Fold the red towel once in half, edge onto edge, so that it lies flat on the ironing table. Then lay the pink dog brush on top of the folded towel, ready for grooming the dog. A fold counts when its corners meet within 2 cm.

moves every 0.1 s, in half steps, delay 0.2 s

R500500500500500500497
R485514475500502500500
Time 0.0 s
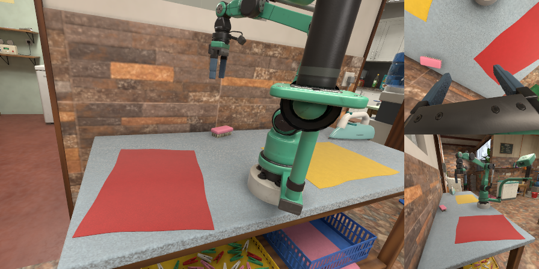C520 R513512420500600500460500408076

R460538436500504500493
R444554411500506500500
R440558404500506500493
R439556402500506500500
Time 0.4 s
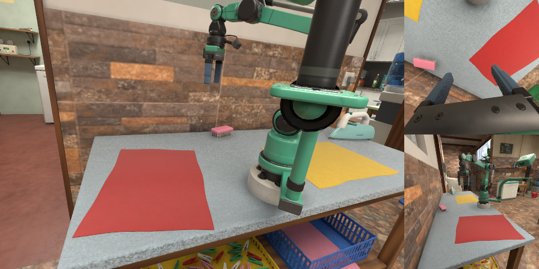C520 R507517411500600500458500409069

R439558400500506500490
R440556404500506500500
R439556402500506500495
R439558402500506500500
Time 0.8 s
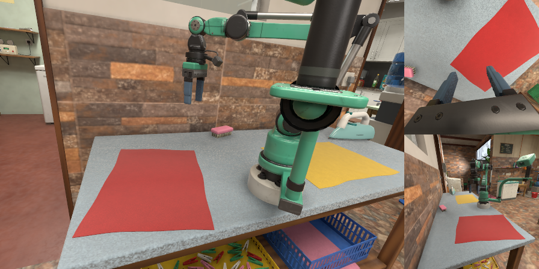C520 R494529391500600501454501411052

R439558400500508500500
R437558401500508500500
R437558401500506500500
R440558404500506500500
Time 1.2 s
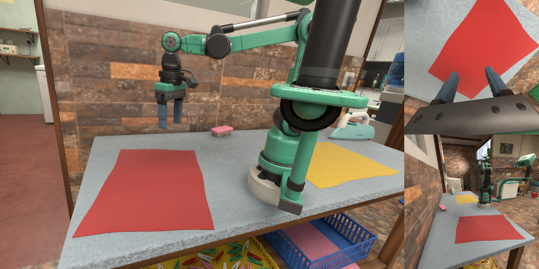C520 R481541370501600502450502413047

R441556408500506500500
R443554409500506500500
R447550415498506501500
R448548419498506501500
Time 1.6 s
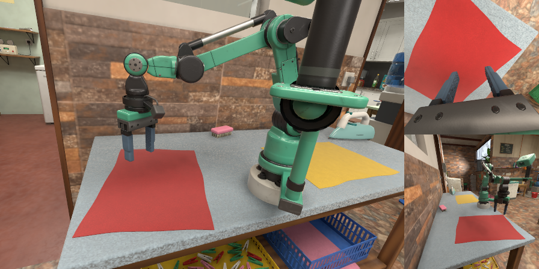C520 R469553350502600502446503416047

R448548421500504500500
R451546422500504500500
R452544426501506502500
R465534445
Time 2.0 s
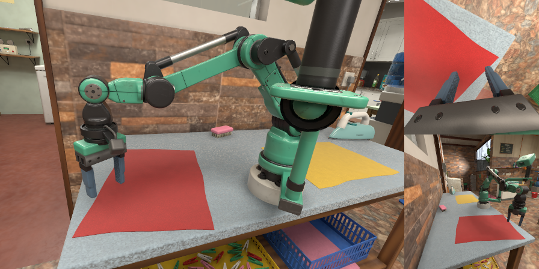C520 R458564333502600502443503418047

R483518474
hold
hold
R500504500
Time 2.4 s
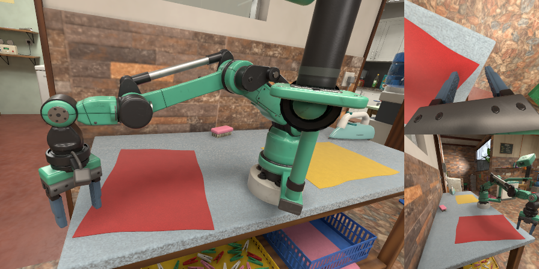C520 R452569324502600503441503419047

R498528501
R494550500
R494548502
R498530501
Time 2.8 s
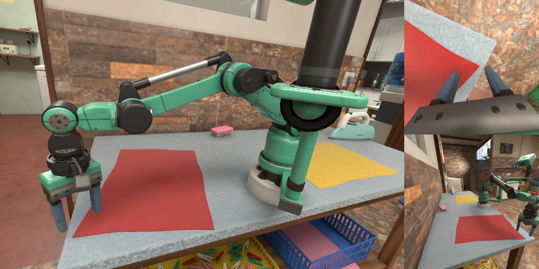C520 R452573324501600502442503419047

R500516500
R500508500
R500506500
R500506500500500500494
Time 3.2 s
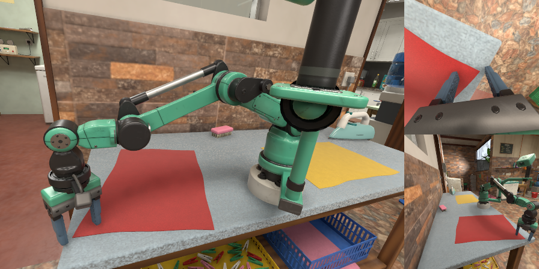C520 R451579324501600502442503419047

R503504503
R506504509500500500483
R509504512
R509504512500500500484
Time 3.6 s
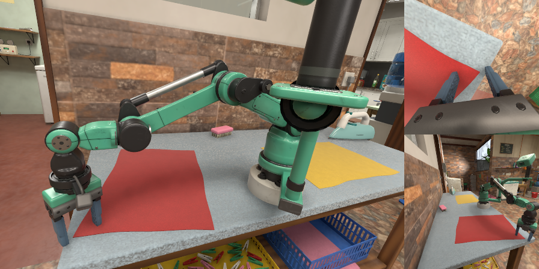C520 R451580324501600502442503419046

R507502513
R507500511500500500490
R507500513
R507498511500500500495
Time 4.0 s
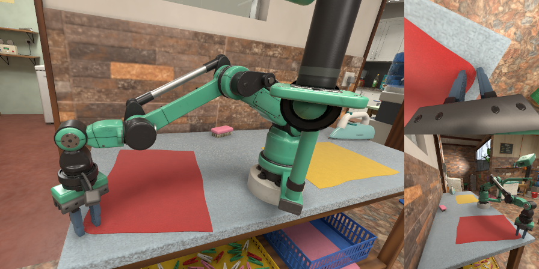C520 R453580327501600503441503419011

R506498507500500500495
R503498503
hold
hold
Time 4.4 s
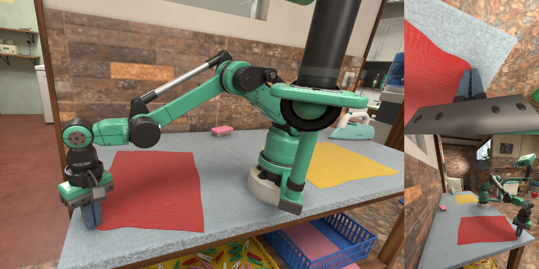C520 R454579328501600503441503419002

hold
R516472500500514500500
R533446502500526500500
R542436503498532501500
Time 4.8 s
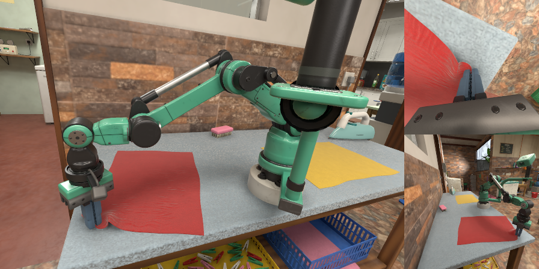C520 R455579329501600503441503419002

R541442506498532501500
R541448506500532500500
R540454504500532500500
R540462502501534502500
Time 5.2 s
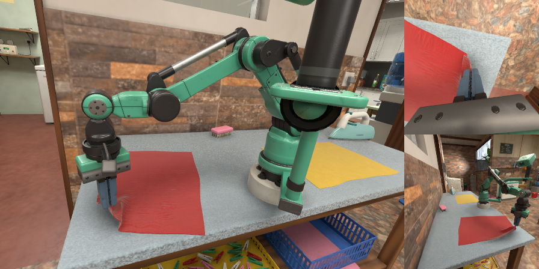C520 R463566329501600501424502435002

R540468502501534502500
R540472504500532500500
R538474504500532500500
R538476502500532500500
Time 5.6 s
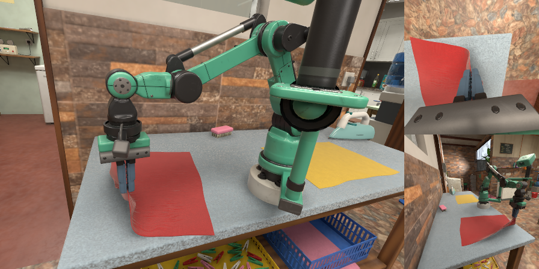C520 R472558330501600501411501455002

R536478503500530500500
R523488502500518500500
R508496500500506500500
hold
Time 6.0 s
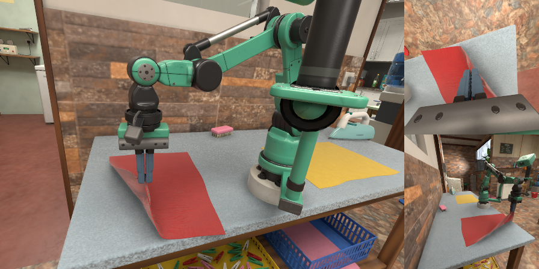C520 R480553331501600501403501476002

hold
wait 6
R525500502500506500500
R550498503500512500500
R561500505498518501500
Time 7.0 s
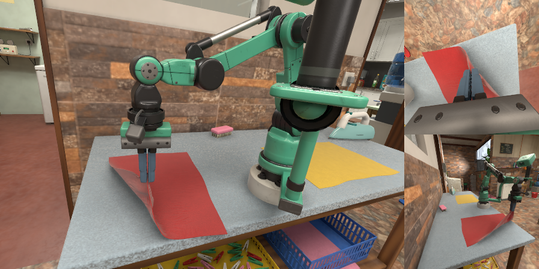C520 R480553330501600501403501477002

R561502505498522501500
R561504505500522500500
R557506506500520500500
R536504505500512500500
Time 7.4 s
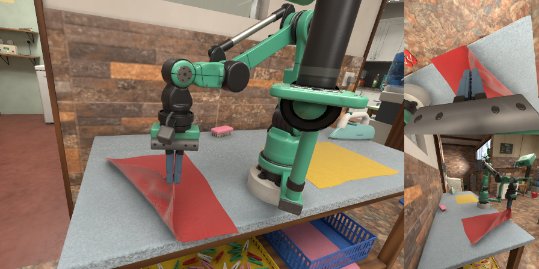C520 R493553331500600500400500491002

hold
hold
hold
hold
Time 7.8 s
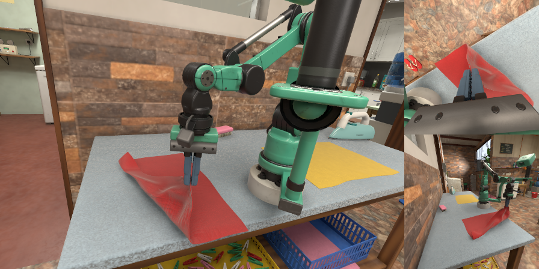C520 R499554332500600500400500498002

R523498502500506500500
R547496504500510500500
R557498506500512500500
R553504507500512500500
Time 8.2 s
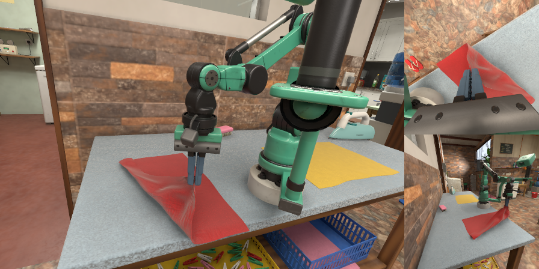C520 R502554332500600500400500500002

R534504503
hold
hold
hold
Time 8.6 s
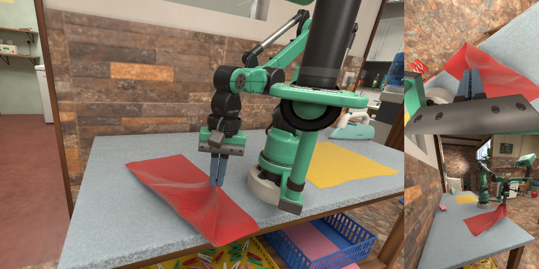C520 R511554333500600500400500507002

hold
R526504504500504500500
R552510507500506500500
R561516511500508500500
R540514510499506498500
R518508506
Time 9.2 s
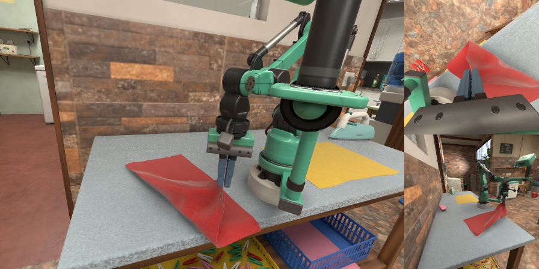C520 R517555334500600500400500509002

hold
hold
hold
hold
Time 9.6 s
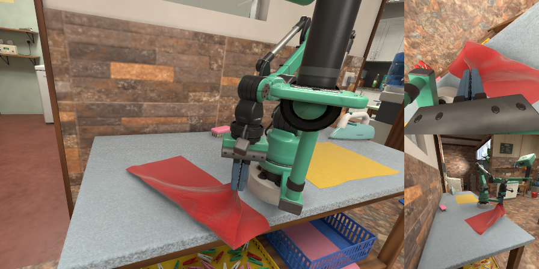C520 R522557335501600500401501511002

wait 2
R512514515502496493500
R526528528505490488500
R530538534505486488500
R527542530506486490500
R521544525506486492500
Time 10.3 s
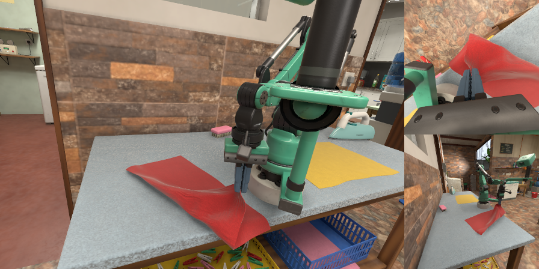C520 R525561339506600502400506507002

R518544522504488493500
R514540515503490495500
R511536512503492495500
R506522507
